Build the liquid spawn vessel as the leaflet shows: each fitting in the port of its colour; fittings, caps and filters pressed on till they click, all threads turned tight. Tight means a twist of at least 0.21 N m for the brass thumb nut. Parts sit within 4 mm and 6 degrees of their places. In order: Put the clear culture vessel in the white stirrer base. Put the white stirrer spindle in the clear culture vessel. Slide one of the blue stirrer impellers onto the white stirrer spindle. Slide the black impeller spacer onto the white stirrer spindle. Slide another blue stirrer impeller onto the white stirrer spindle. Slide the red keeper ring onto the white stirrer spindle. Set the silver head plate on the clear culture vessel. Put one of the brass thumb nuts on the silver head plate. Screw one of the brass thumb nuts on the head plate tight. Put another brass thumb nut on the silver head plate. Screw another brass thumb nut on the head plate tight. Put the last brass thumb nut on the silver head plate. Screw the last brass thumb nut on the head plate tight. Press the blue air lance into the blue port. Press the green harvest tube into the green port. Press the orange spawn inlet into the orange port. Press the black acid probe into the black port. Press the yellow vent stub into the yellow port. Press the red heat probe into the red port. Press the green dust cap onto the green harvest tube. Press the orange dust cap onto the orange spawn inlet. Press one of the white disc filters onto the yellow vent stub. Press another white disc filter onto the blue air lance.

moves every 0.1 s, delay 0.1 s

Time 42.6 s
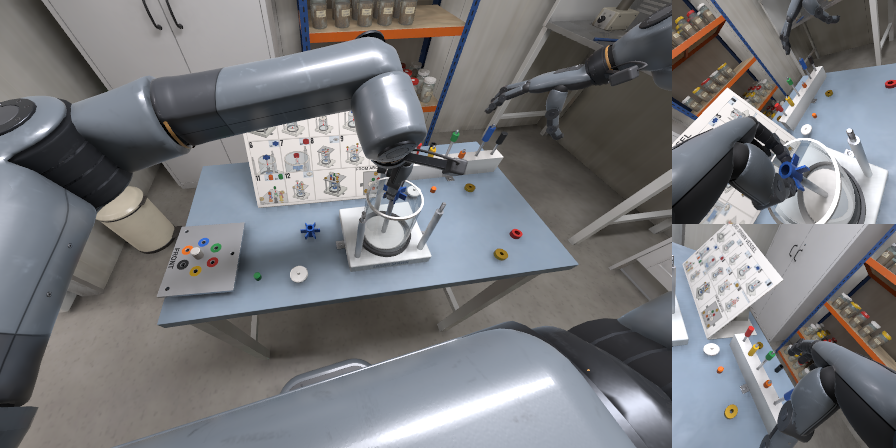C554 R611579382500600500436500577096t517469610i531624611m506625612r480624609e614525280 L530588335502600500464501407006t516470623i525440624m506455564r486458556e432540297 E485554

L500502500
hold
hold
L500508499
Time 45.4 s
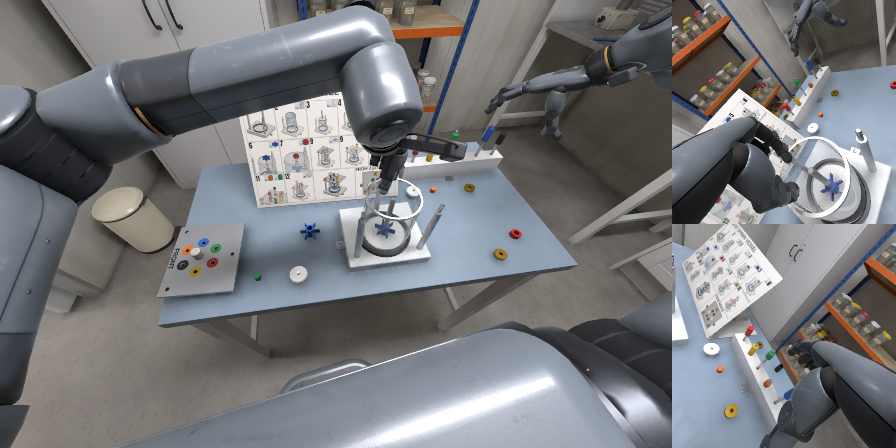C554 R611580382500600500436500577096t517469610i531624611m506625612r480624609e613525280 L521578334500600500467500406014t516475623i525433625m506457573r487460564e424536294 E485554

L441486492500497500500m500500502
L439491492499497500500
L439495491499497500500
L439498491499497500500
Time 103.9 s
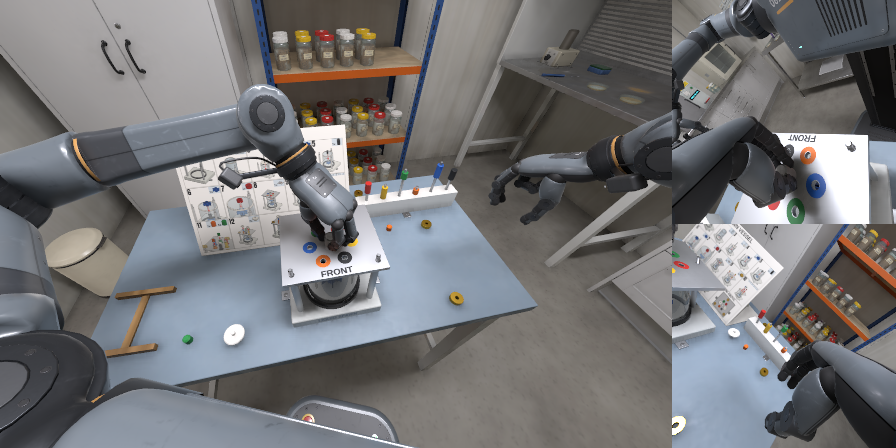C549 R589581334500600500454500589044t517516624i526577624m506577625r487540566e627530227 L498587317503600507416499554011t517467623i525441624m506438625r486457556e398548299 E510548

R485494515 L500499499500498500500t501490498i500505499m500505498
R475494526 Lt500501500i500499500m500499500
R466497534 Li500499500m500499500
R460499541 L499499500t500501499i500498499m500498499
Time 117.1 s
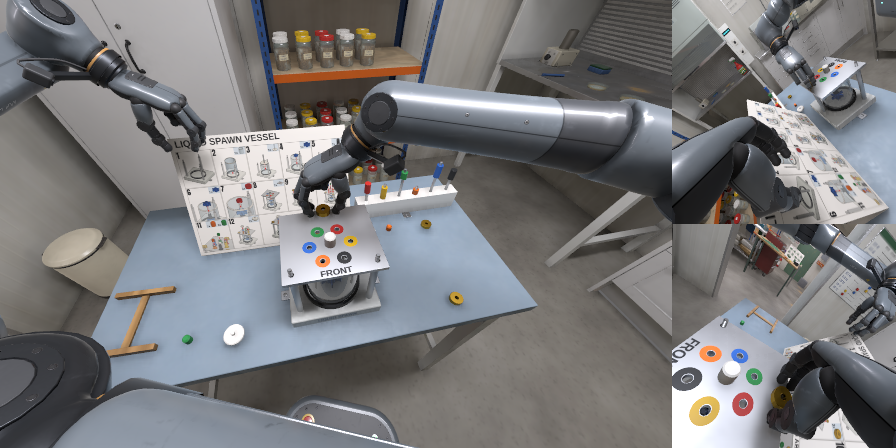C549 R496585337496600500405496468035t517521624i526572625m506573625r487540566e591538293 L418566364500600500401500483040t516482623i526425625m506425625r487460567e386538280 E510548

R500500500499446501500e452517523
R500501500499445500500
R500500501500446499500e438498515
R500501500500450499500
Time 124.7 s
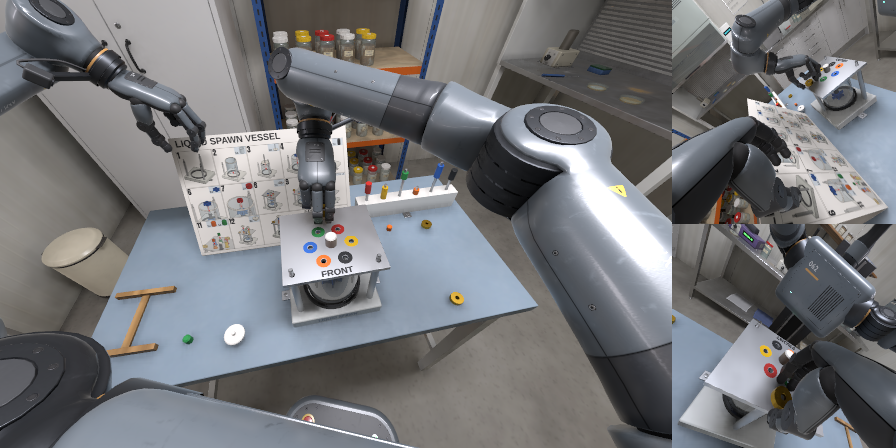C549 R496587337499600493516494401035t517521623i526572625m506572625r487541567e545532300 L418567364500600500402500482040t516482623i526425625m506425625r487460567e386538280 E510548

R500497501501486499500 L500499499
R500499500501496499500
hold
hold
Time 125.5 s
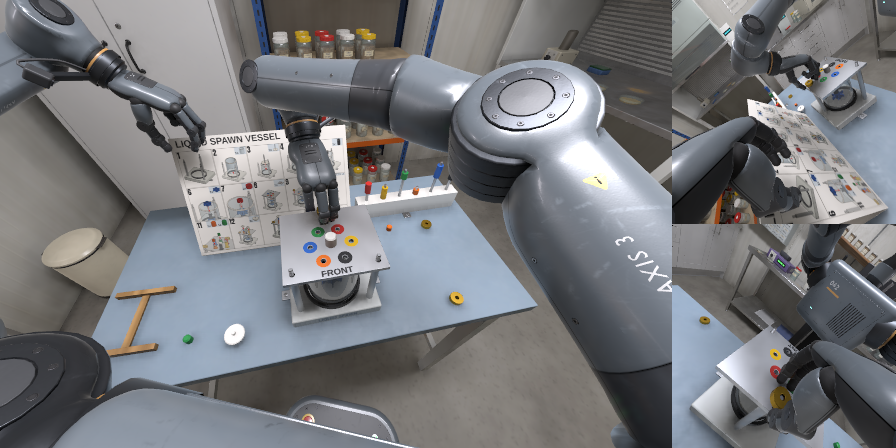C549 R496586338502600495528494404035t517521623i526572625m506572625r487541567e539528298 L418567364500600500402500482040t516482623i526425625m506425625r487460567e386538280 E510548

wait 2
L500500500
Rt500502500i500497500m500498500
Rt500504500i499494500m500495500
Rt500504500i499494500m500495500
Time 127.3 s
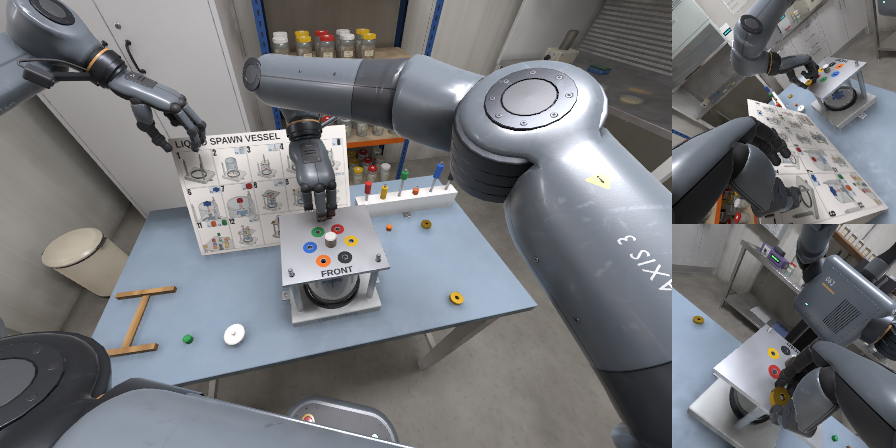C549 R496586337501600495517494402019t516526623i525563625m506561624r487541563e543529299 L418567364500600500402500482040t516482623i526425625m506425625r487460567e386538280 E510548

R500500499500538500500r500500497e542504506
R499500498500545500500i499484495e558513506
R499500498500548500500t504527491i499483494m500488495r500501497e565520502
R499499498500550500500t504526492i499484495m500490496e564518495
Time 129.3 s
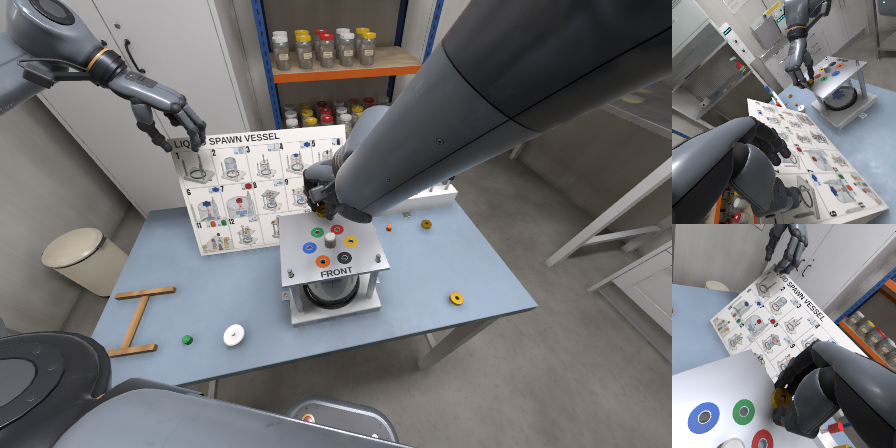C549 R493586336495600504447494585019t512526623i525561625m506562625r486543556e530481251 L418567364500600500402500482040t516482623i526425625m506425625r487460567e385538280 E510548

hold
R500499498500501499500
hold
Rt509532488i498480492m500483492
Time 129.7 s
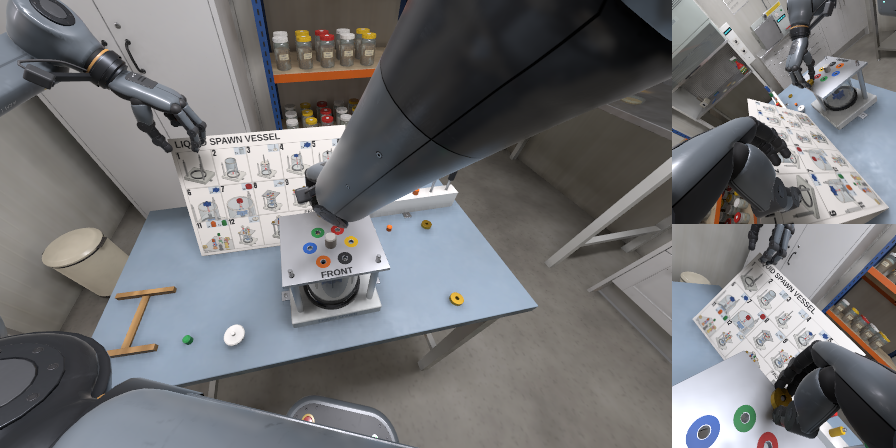C549 R493586336496600504454494588019t512526623i525561625m506562625r486543556e528482250 L418567364500600500402500482040t516482623i526425625m506425625r487460567e385538280 E510548

Rt505517496i499489497m500491497
R500499498500498499500t499500500i500499500m500499500
R500499497500497499500t500499500i500501500m500501500
R500499498501497498500t500499500i500501500m500501500
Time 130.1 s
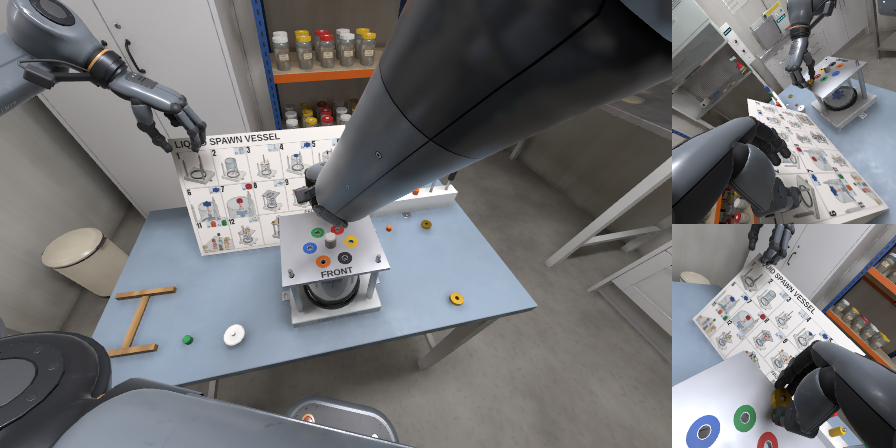C549 R493586336496600504452494588023t511524623i525563626m506565626r486543556e529482251 L418567364500600500402500482040t516482623i526425625m506425625r487460567e386538280 E510548

R501499499501495498500t501498499i500501499m500501499
R501499499500490499500t500497500i500502499m500501499
R501500500500484500500t502494500i501510499m500507499r500499504
R501501500500477500500t503497501m500506499r500499505
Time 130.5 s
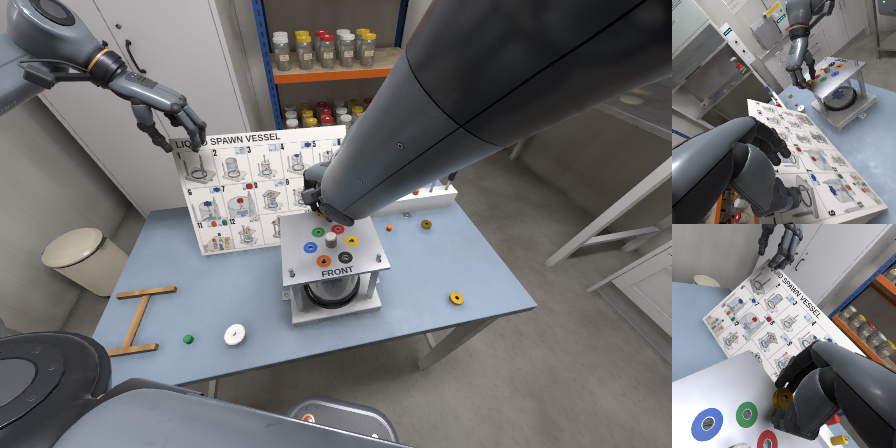C549 R494586336496600504443494582028t512522623i525566625m506568625r486543557e539481256 L418567364500600500402500482040t516482623i526425625m506425625r487460567e386538280 E510548

R501501499499473500500t504500501i501505500m500505499r500499505
R501500500499472500500m500501500r500499505
R501500502500472500500t502501500m500499500r500499505
R502499503501473501500t501501500i500499500r500499504e574565538
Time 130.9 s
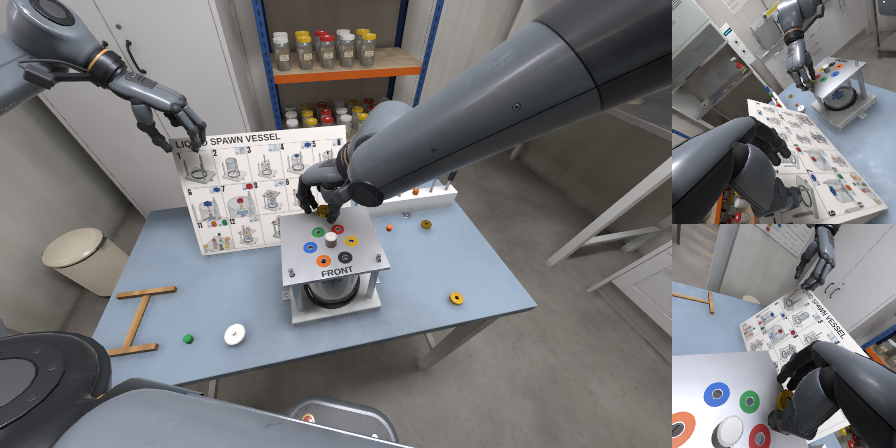C549 R493587336496600502412495548035t516521624i526573625m506573624r487541564e576495276 L418567364500600500402500482040t516482623i526425625m506425625r487460567e386538280 E510548

R503498502500473501500
R501499500500472501500e528554523
R500500500500465501500
R499500499499455501500e495552528
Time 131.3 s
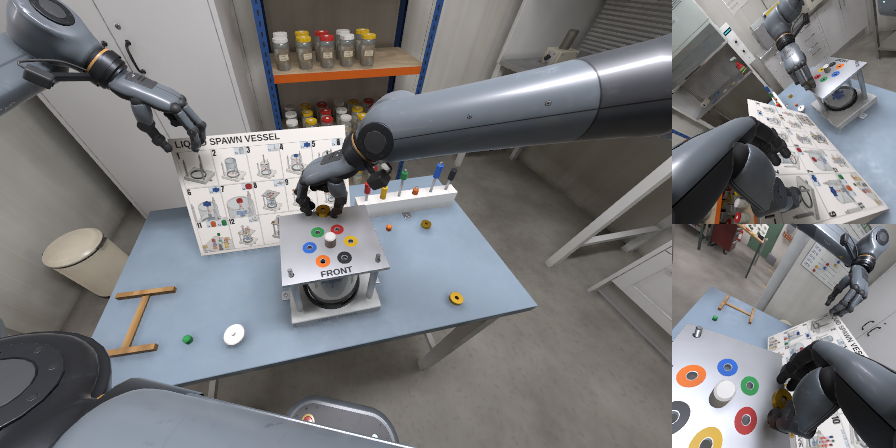C549 R494586337495600501401495513034t516521624i526572625m506572624r487540566e591520287 L418566364500600500402500482040t516482623i526425625m506425625r487460567e386538280 E510548

R500500501499449501500
R499500501500446501500e462534528
R499501500500446500500
R498500499500446500500e443515519
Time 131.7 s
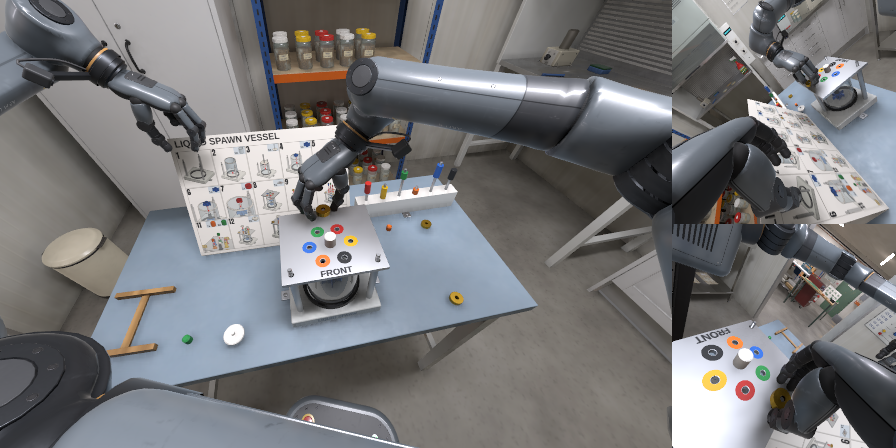C549 R495586337495600497419494441034t516521624i526572625m506572624r487540566e577536298 L418567364500600500402500482040t516482623i526425625m506425625r487460567e386537280 E510548

R499501500500446500500
R499500501500447499500e437502506
R499501500500451499500e443495500
R498501499501458499500e449478493
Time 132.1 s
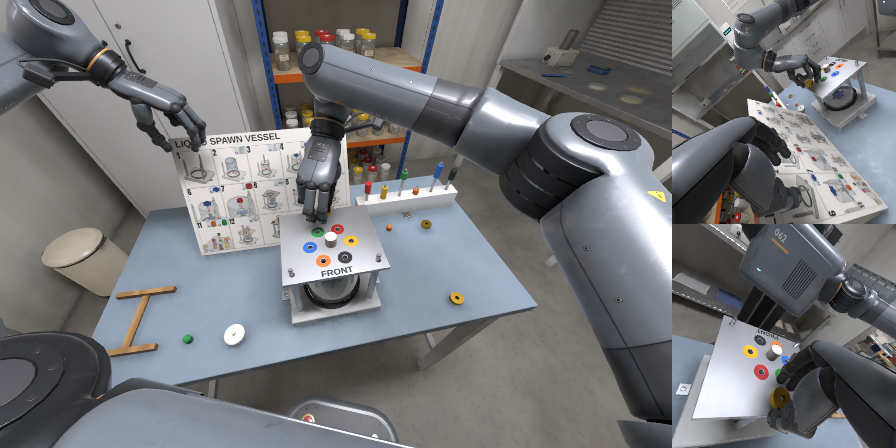C549 R496586337497600494486493401034t516521624i526572625m506572624r487540566e553538302 L418567364500600500402500482040t516482623i526425625m506425625r487460567e386538280 E510548

R498501499501463498500e446464484
R500498501502476498500e460470485
R500497501501491499500
R501500501500498500500
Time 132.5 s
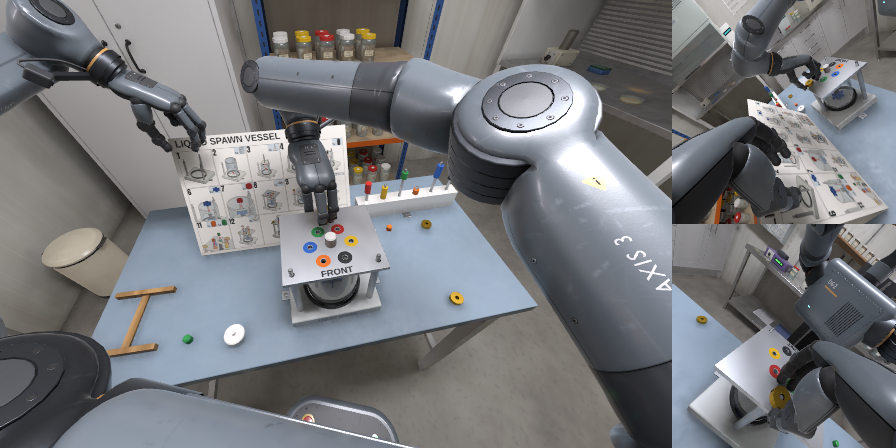C549 R496586338502600494530494405034t516521624i526572625m506572624r487540566e539527297 L418566364500600500402500482040t516482623i526425625m506425625r487460567e386538281 E510548

hold
Rt500502500i500497500m500499500
Rt500505500i499494500m500495500
hold
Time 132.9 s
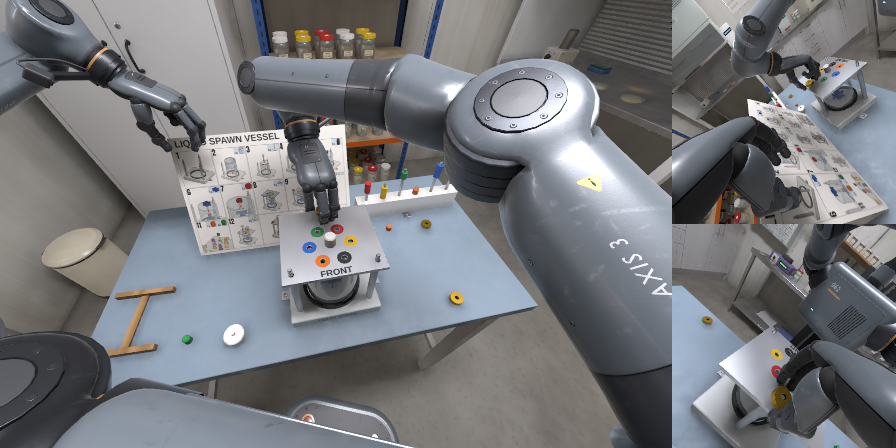C549 R495586338502600494530494405030t516523624i526569625m506571624r487540566e538528297 L418566364500600500402500482040t516482623i526425625m506425625r487460567e386538280 E510548

Rt500505500i499494500m500495500
Rt501500500i499494500m500495500
Rt500499500i500498500m500495500
Rt501504499i500496499m500499500
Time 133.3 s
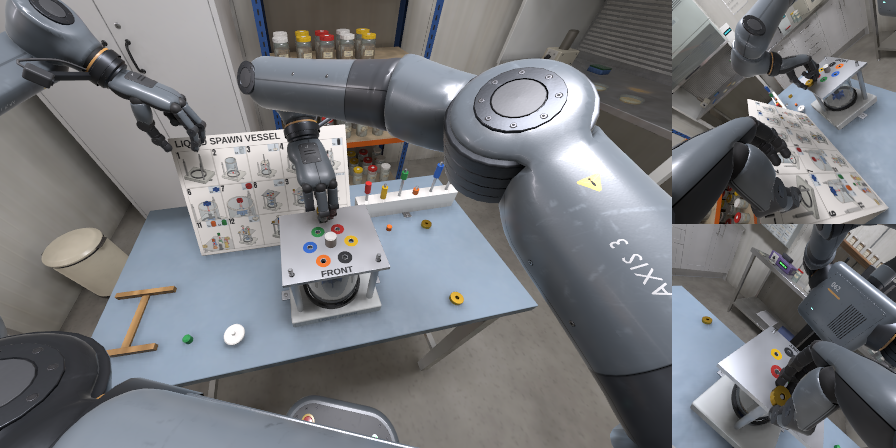C549 R495586337502600494530494405024t517524624i525565625m506565625r487540566e538528297 L418566364500600500402500482040t516482623i526425625m506425625r487460567e386538280 E510548

Rt501518495i499491497m500495497r500500498
Rt503530490i499485495m500489495r500500497
R500500500500501500500t504534487i499482494m500486494
R500500499500502500500m500486494r500500497
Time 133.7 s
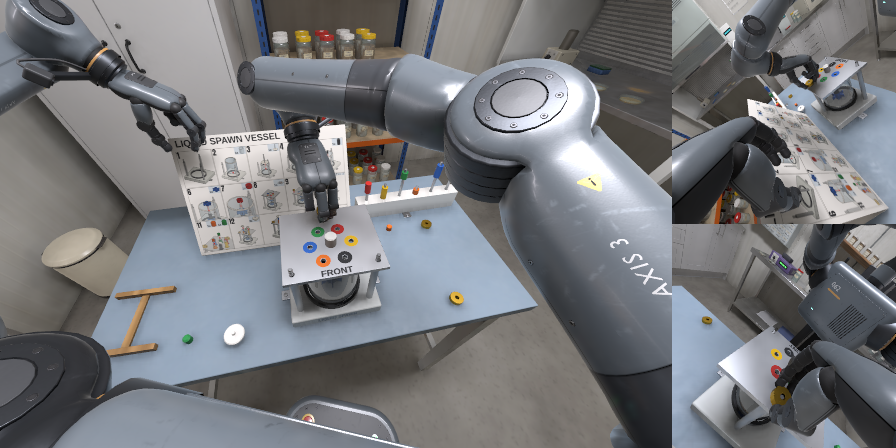C549 R496586338502600494530494405020t516527623i525564625m506565624r487540564e538528297 L418567364500600500402500482040t516482623i526425625m506425625r487460567e386538280 E510548

R500500499500504500500i499482493m500485493r500500497
R500500499500507500500t503528490i499485494m500488495r500500497
R500500498500516500500t503526491i499485495r500500497e517503505
R499500498500527500500t503523493i499487496m500490496e531507508
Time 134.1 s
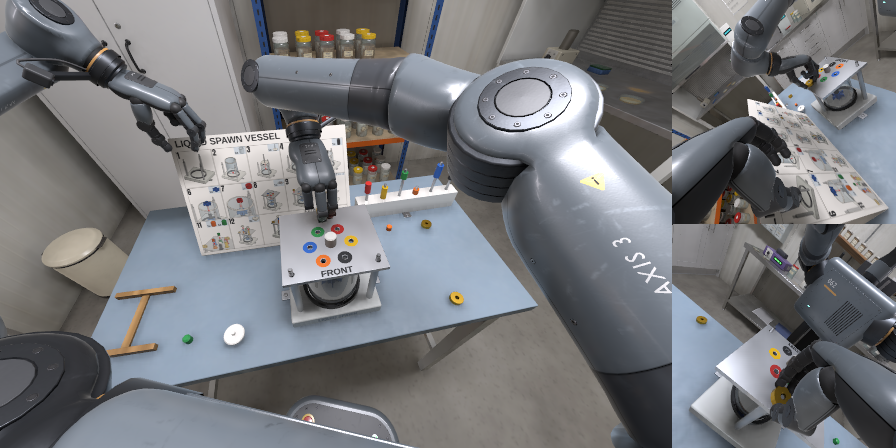C549 R496586338501600495521494402020t516527623i525563625m506564624r487540561e541528298 L418566364500600500402500482040t516482623i526425625m506425625r487460567e386538280 E510548

R499500498500537500500t504527490i499486495m500489495r500501497e542506507
R499500497500545500500t504530489i499484494m500487494e554507505
R498500497499549500500t504525492i499486496m500489496e563515502
R498499497499550500500t504527491i499486496m500489496r500501499e565518496
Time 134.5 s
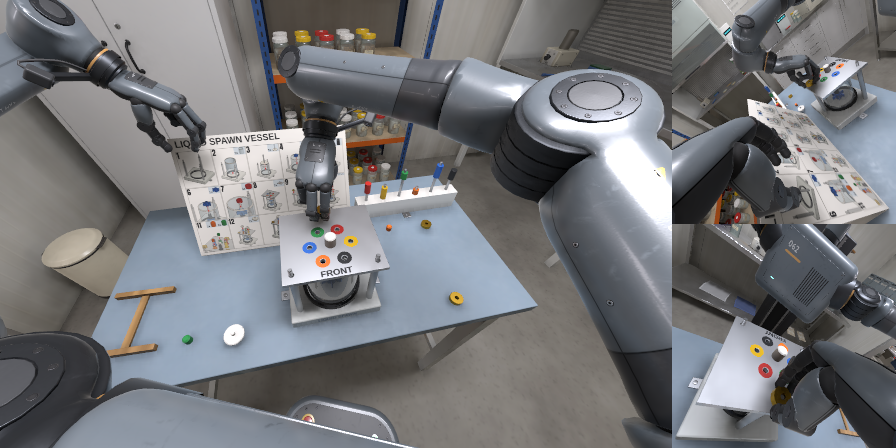C549 R495587337499600495462495407020t516527623i525563625m506564624r487541557e563532300 L418567364500600500402500482040t516482623i526425625m506425625r487460567e386538280 E510548

R498499497500550500500t505531489i499485495m500488495
R497499497500550500500t505534487i499483494m500486494r500501499
R497500497500549500500e542476477
R497500496500549500500r500501500e531463473
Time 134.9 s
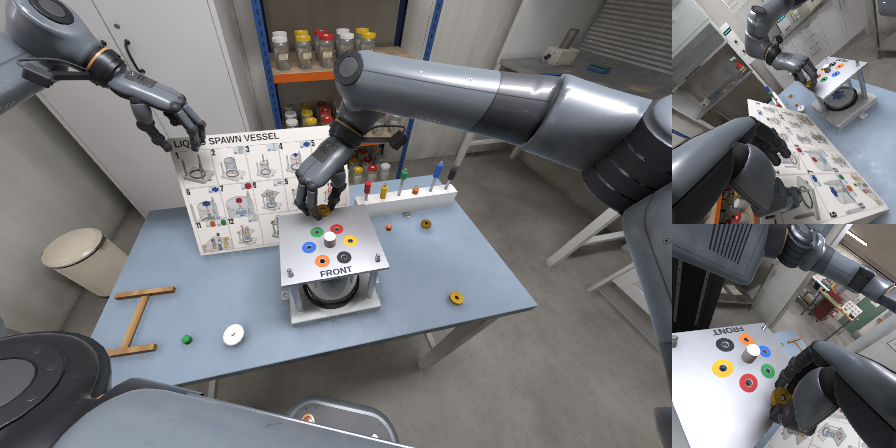C549 R495586337496600498406495467019t515526624i525562625m506564624r486542556e585529293 L418566364500600500402500482040t516482623i526425625m506425625r487460567e385538280 E510548

R497500497500547500500m500487494e515451471
R497500497501544500500
R497501497501539500500e475435469
R497501497500535500500t508535486i499485494
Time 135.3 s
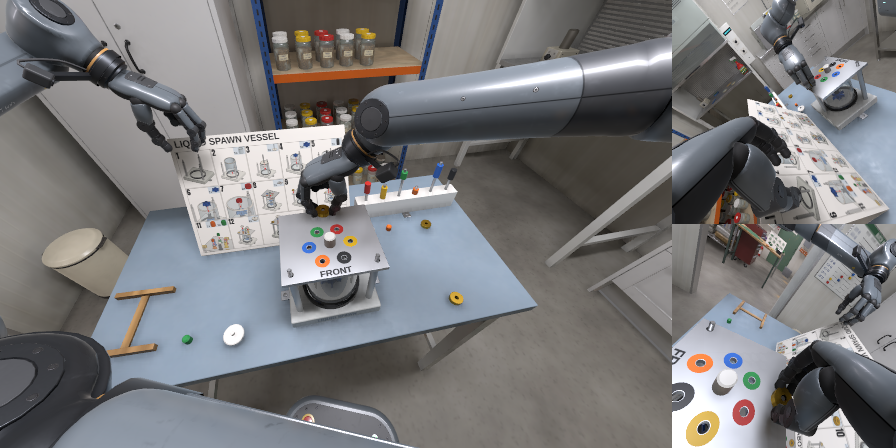C549 R494586337495600501404495526019t513526623i525561625m506564624r486543557e585505281 L418566364500600500402500482040t516482623i526425625m506425625r487460567e385538280 E510548

R497501497500532499500
R498501497500533498500
R499500498501537498500t511534487m500485494
R500498500502539498500
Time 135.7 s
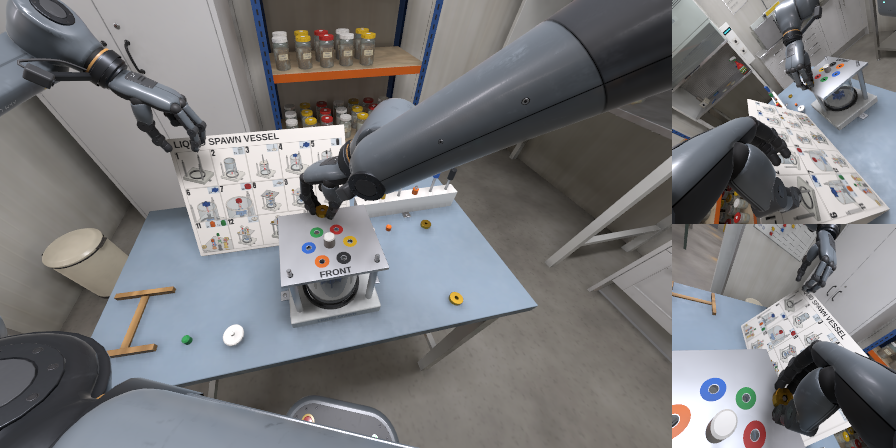C549 R493587336495600502428495569019t512528623i525561624m506565624r486543557e546481260 L418567364500600500402500482040t516482623i526425625m506425625r487460567e385538280 E510548

R501498500502528498500
R501499500502511499500
hold
hold
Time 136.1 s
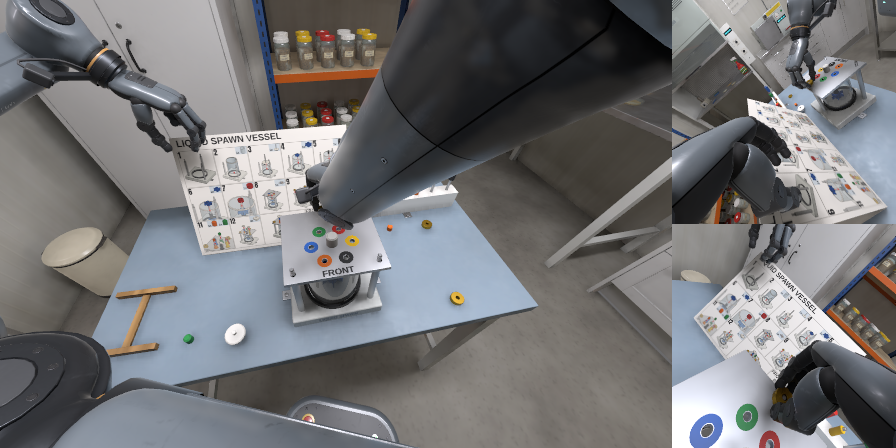C549 R494587336496600505454494589019t517528623i525562625m506565624r486543557e527482250 L418567364500600500402500482040t516482623i526425625m506425625r487460567e386538280 E510548

R499499499500499499500t504528490i499485495m500486494
R499499499500498499500t501512497i499493498m500494498
R500499499500497500500t499499500i500499500m500501500
R500499499500496500500t499499500i500501500
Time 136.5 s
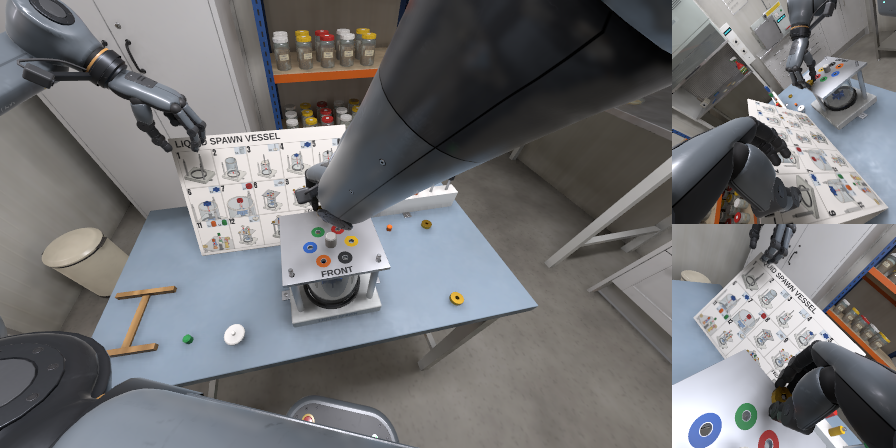C549 R494586336497600504452495588020t518528624i525563625m506565624r486543557e529482250 L418567364500600500402500482040t516482623i526425625m506425625r487460567e386538280 E510548

R500499499500492499500t500498500i500501500m500502500
R500500499500487499500t500498500i500502500m500502500
R500500499500481500500t500496500i500504500m500504500
R500501499500475501500t500495500i501507500m500507500r500498504
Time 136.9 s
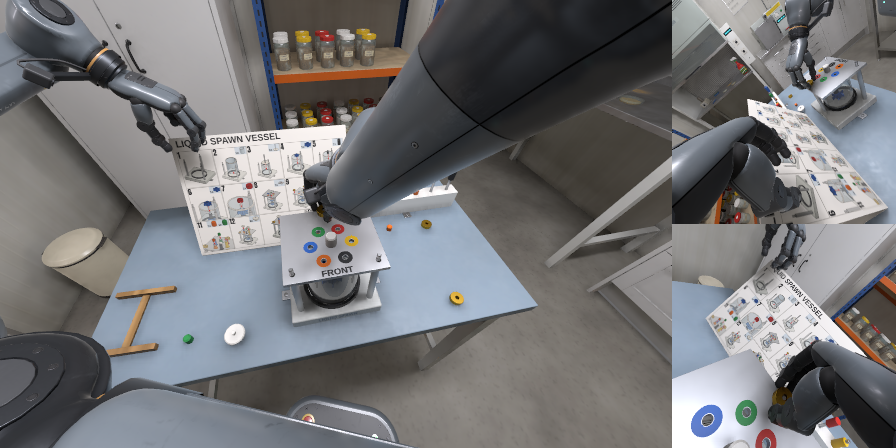C549 R494586336497600504439495579025t517525624i525566625m506569625r486543557e542481258 L418567364500600500402500482040t516482623i526425625m506425625r487460567e386538280 E510548

R501501499499473501500m500505500r500497507
R501501500499472501500m500501500r500498507e598545549
R502499502500473501500t499500500r500499505
R501499502500473501500r500500503
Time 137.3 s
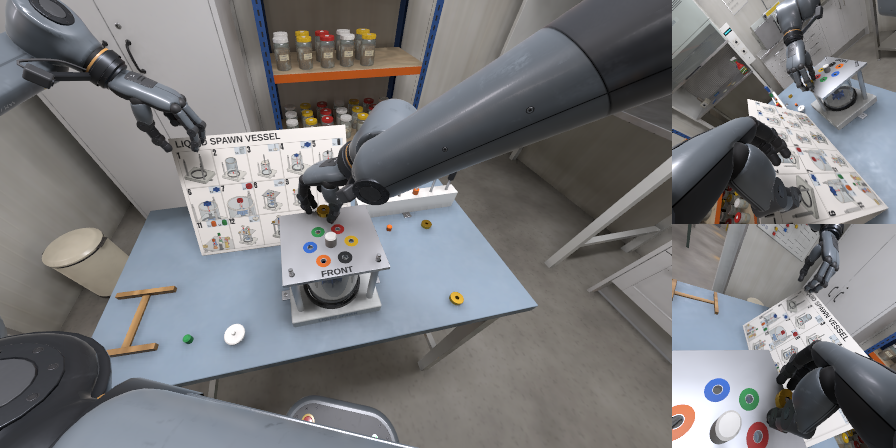C549 R493587336495600502413495549035t517521624i526572625m506573625r487540564e579497277 L418566364500600500402500482040t516482623i526425625m506425625r487460567e385538280 E510548

R501499501500473501500m500499500r500500502
R501499500500469501500
R500499500500459501500r500500501e505553526
R500500500499451501500
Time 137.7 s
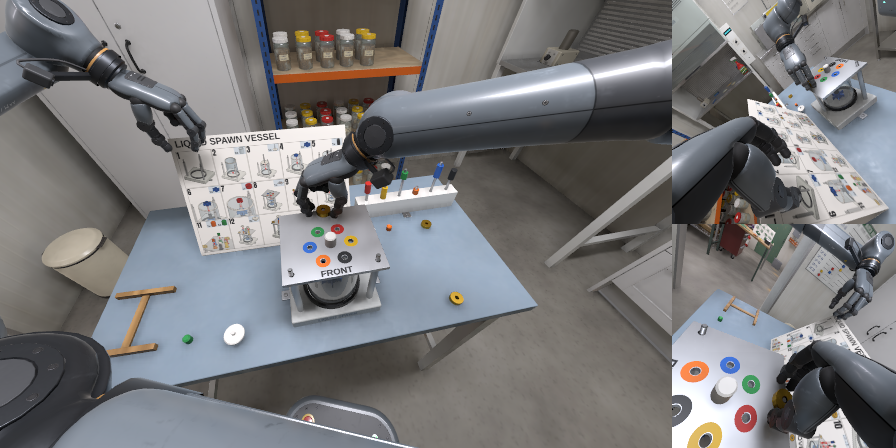C549 R495586337495600501400495506034t516521624i526572625m506572625r487540566e591522289 L418566364500600500402500482040t516482623i526425625m506425625r487460567e386538280 E510548

R499501500499447501500i500500499e469540529
R499501500499446501500
R498500500500446500500e446520522
R498500500500446500500
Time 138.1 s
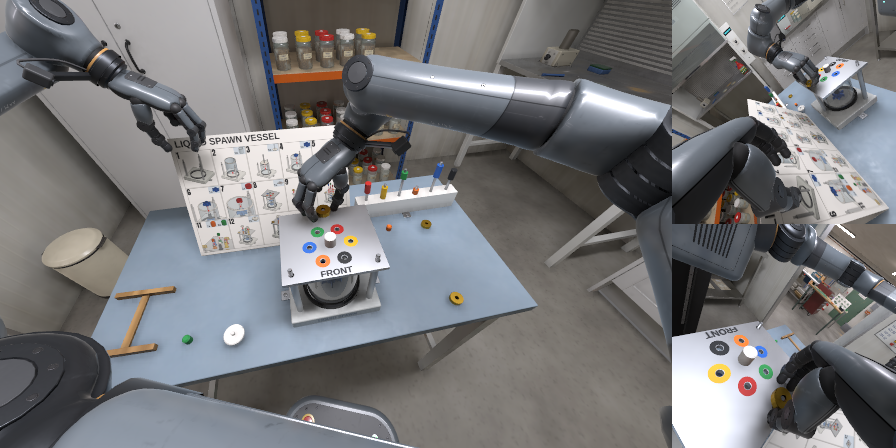C549 R496586337495600496425494434034t516521624i526572624m506572625r487540567e574537299 L418567364500600500402500482040t516482623i526425625m506425625r487460567e386538280 E510548

R498500500500446500500e437504509
R499501500500448499500
R498500500501454499500e446488497
R498501499501460499500e448467488
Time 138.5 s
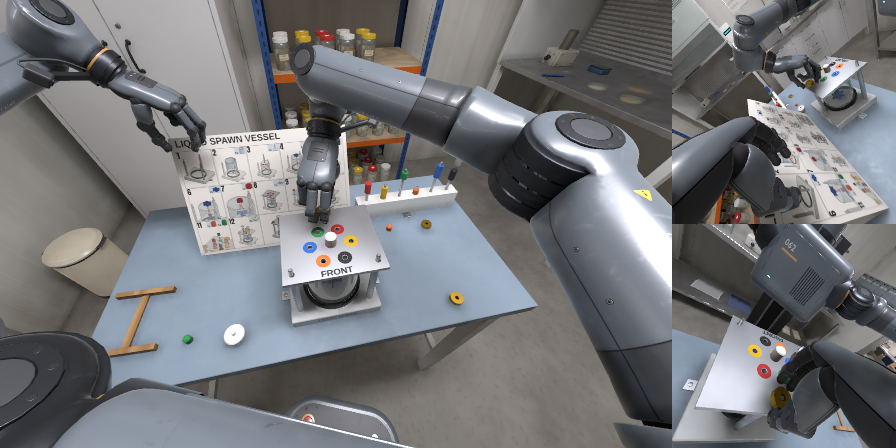C549 R496587337498600493494493400034t516521624i526572624m506572625r487540567e551537301 L418567364500600500402500482040t516482623i526425625m506425625r487460567e386538280 E510548

R499500500501469499500e453464483
R500498501501484499500
hold
hold
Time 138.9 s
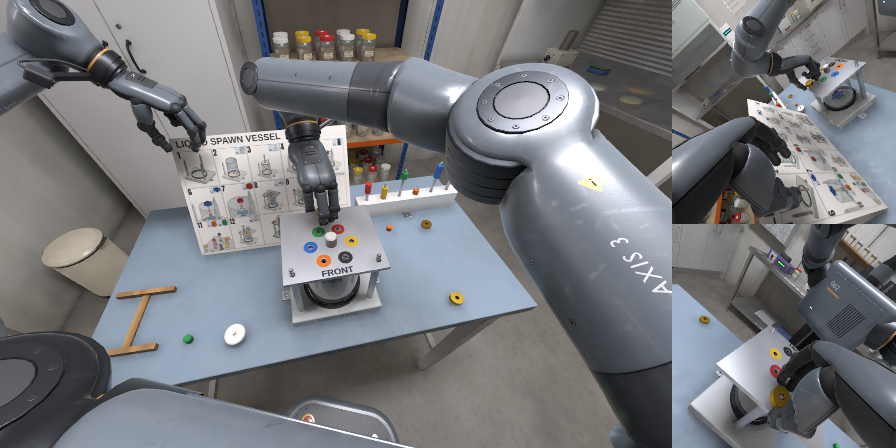C549 R496586338501600494530494405034t516521624i526572624m506572625r487540567e539528298 L418567364500600500402500482040t516482623i526425625m506425625r487460567e386538281 E510548

hold
hold
Rt500502500i500499500m500498500
Rt500506500i500496500m500495500
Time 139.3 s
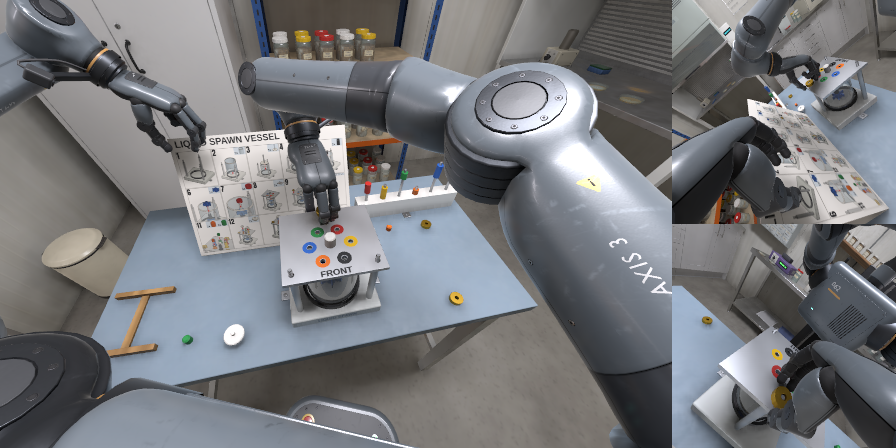C549 R496587338502600494530494405033t516522624i526572624m506572625r487540567e538528297 L418567364500600500402500482040t516482623i526425625m506425625r487460567e386538280 E510548

Rm500495500e498497498
Rt500505500i500496500m500495500
Rt501500500i500496501m500495500
Rm500494500
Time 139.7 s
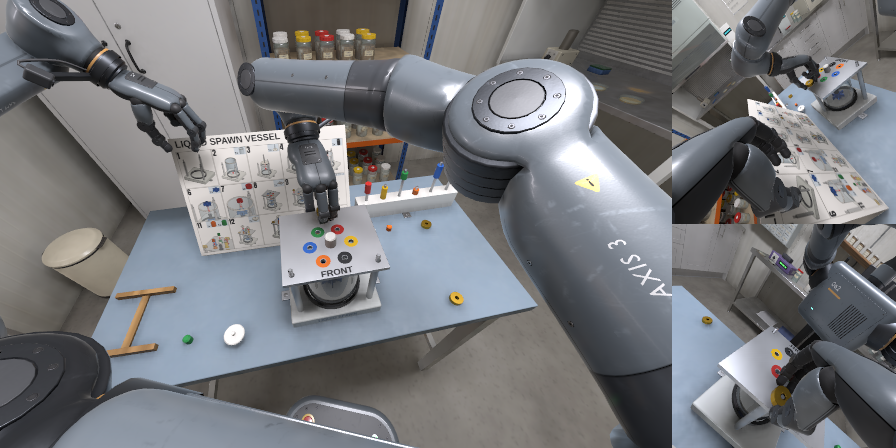C549 R496587338502600494530494405025t516526624i525568624m506566625r487540567e538528297 L418567364500600500402500482040t516482623i526425625m506425625r487460567e386538280 E510548

Ri500495500m500500499
Rt500508498m500497498
R500500500500501500500t501522494i499491497m500491496r500500498
R500500500500502500500t502526492i499489496m500488496r500500497
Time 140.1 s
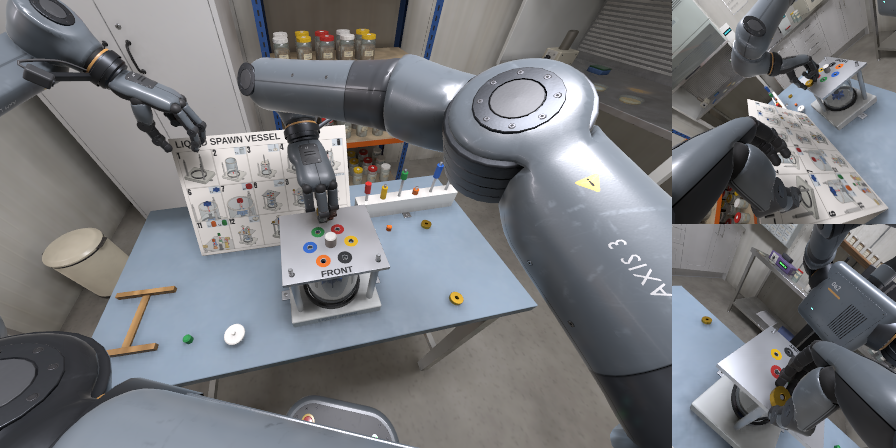C549 R495587338502600494529494405021t516526623i525565625m506564624r487540566e538527297 L418567364500600500402500482040t516482623i526425625m506425625r487460567e386538280 E510548

R500499500500505500500m500489496r500500497
R500499499500509500500t503524492i499488496m500489496r500500497e509502502
R500499498500518500500r500500497e521505506
R500500498500528500500r500500497e533508508
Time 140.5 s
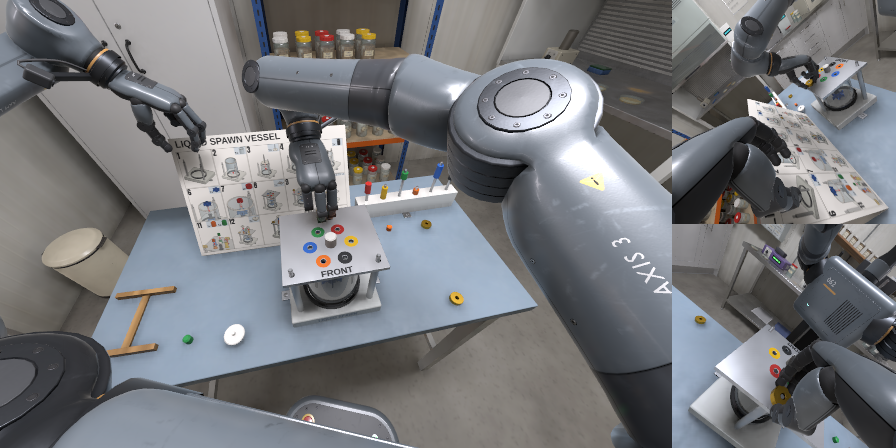C549 R496587338501600494519494402020t516527623i525565625m506563624r487540563e542529298 L418567364500600500402500482040t516482623i526425625m506425625r487460567e386538280 E510548

R500499498500539500500t504527491i499487496m500488495r500500497e544506507
R499499497500547500500t504526491r500500497e557507504
R499500497500549500500t504524492i499488496m500489495e564515501
R498499497499549500500t504528490i499487496m500488495r500501498e562515495
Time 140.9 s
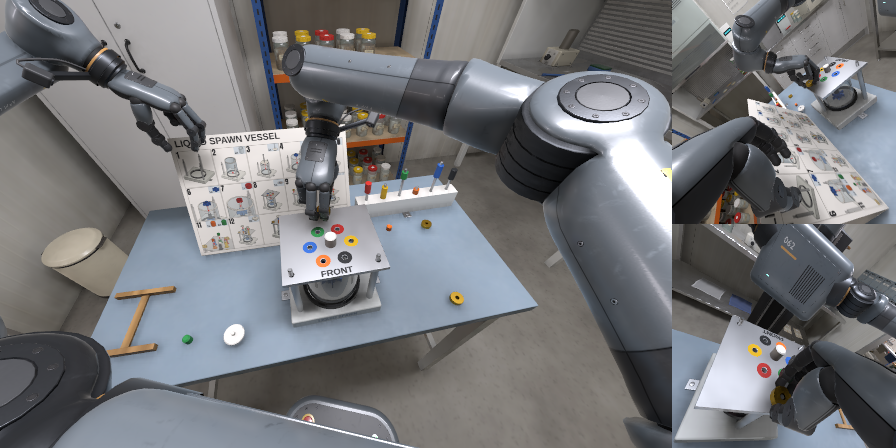C549 R495587337498600496458495409020t516527624i525564625m506563624r487540559e565533300 L418566364500600500402500482040t516482623i526425625m506425625r487460567e386538280 E510548

R498499497499549500500t504531488i499486495m500487494
R498499496500549500500t505534486i499484494m500486493r500501499
R497499496500550500500r500501499e541474476
R497499496500549500500m500486494r500501499e527461473
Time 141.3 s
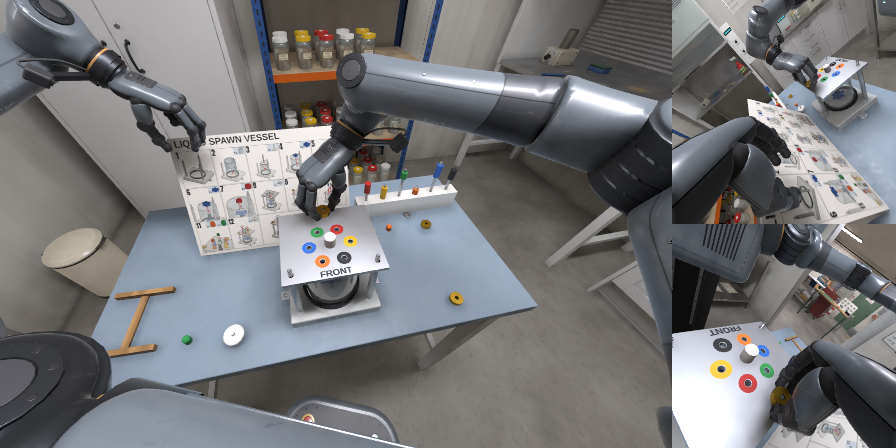C549 R495587337495600498408495462019t515527623i525563624m506563624r487541557e586528293 L418567364500600500402500482040t516482623i526425625m506425625r487460567e385538280 E510548

R497499496500546500500i499485495r500501499e510449472
R497500496500543499500e491439471
R497500497500539499500e471434469
R497500496500534500500
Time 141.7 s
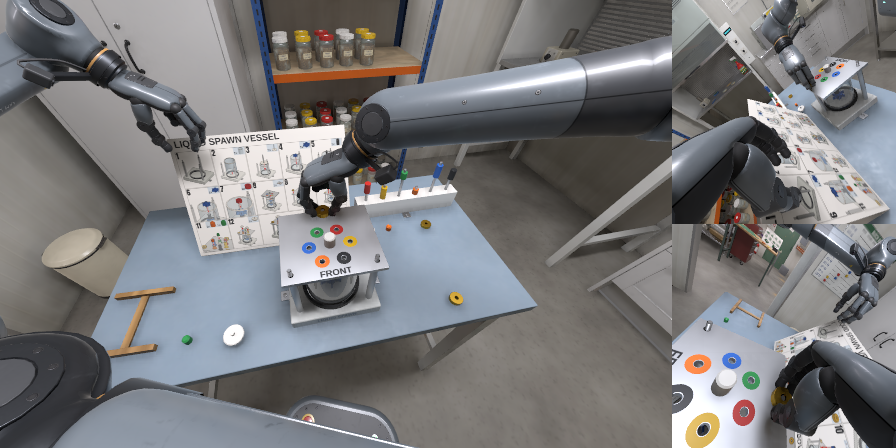C549 R494587337495600501404495528019t514527623i525563624m506563624r486543556e584504280 L418567364500600500402500482040t516482623i526425625m506425625r487460567e385538280 E510548

R497500496500531499500
R498500497500531498500t510534486i499487495m500485493
R499499498501534498500
R499498499502536498500
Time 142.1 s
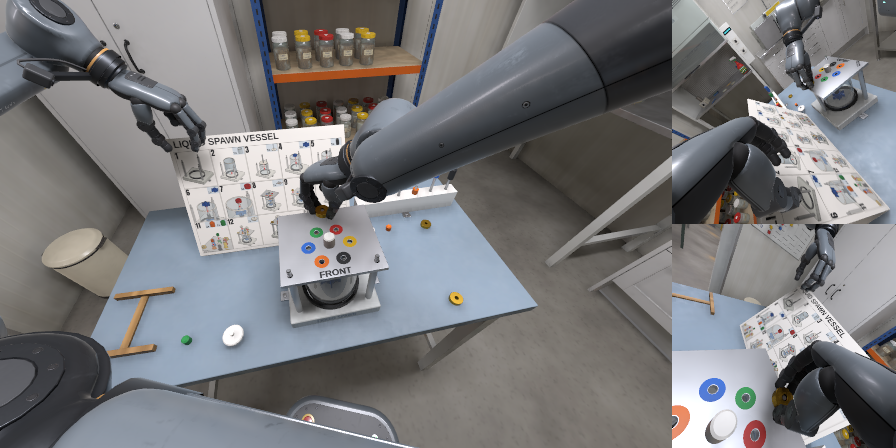C549 R493587336495600502428495570019t513528623i525563624m506564624r486543556e546481260 L418567364500600500402500482040t516482623i526425625m506425625r487460567e385538280 E510548

R500498499502528498500
R500498499502513499500e467504481
Rt510532487i499484494m500482492
hold
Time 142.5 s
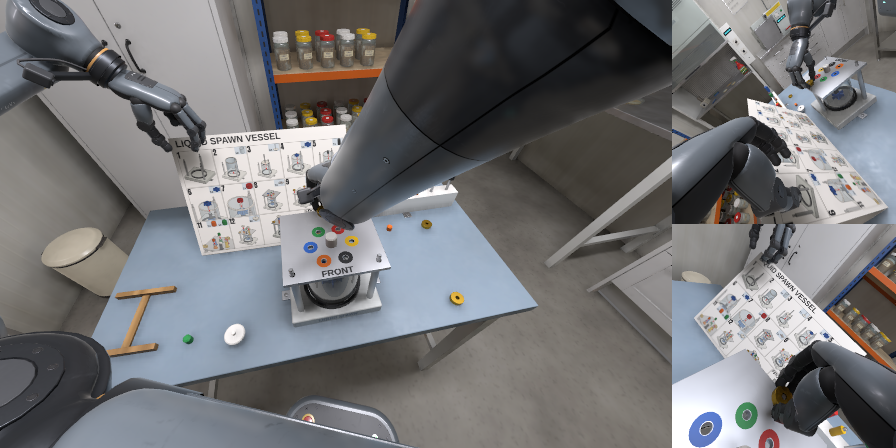C549 R494587336496600505454494589019t515529623i525564624m506565624r486543556e528482250 L418567364500600500402500482040t516482623i526425625m506425625r487460567e386538280 E510548

Rt508530488m500484493
Rt502515496i499492498m500492498
R498498499500498499500t498500500i500499500m500501500
R498498499500497499500t498499500i500501500m500501500
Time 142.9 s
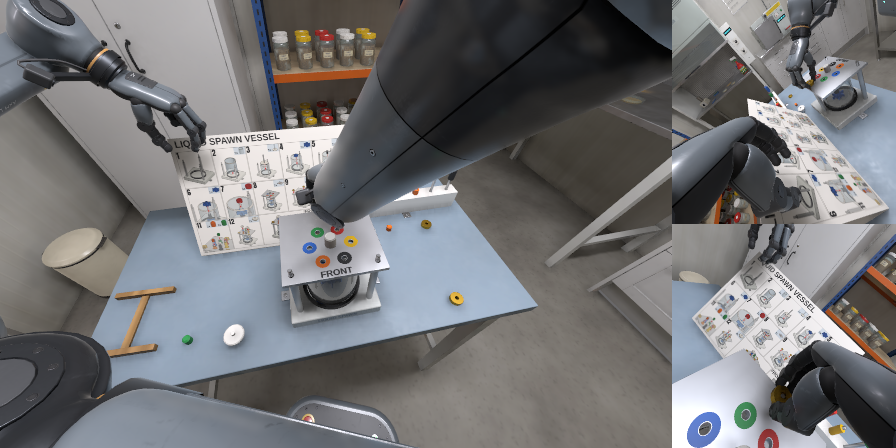C549 R494587336496600504453494588021t516527623i525565625m506565625r486543556e529482251 L418567364500600500402500482040t516482623i526425625m506425625r487460567e386538280 E510548

R498499499500497499500t500499500i500501500m500502500
R499499500501494499500t501499500i500502500m500502500
R500499500501489499500t501497500i500503500m500502500
R501500500500483499500t501494500i500505500m500505499r500499504
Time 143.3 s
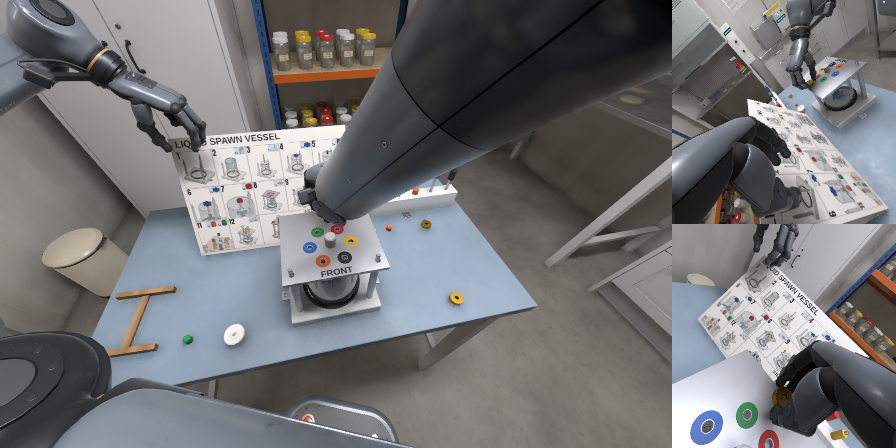C549 R494587336496600505447494585026t516525623i525567625m506569625r486543556e534481254 L418567364500600500402500482040t516482623i526425625m506425625r487460567e386538280 E510548

R501501500499477499500t501495500m500505499r500497506
R501501500499473500500t501498500m500503500r500498508
R501500500500472501500e595535546
R501500501500472501500m500499500r500500504
